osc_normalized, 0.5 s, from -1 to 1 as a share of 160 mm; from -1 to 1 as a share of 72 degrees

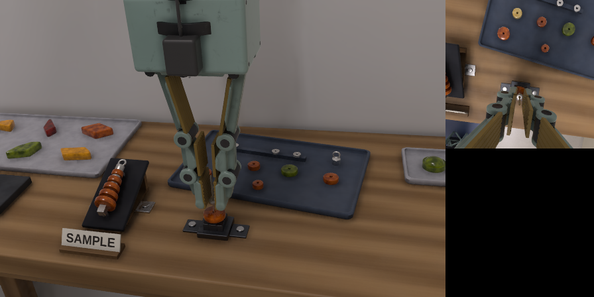R 598 -381 916, 0 0 -100, 0 -100 0, 11. Camera 129 -532 1256, 83 24 -50, 23 -97 -7

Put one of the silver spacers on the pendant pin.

[-0.001, 0.001, -0.081, 0.000, 0.000, 0.000, 0.90]
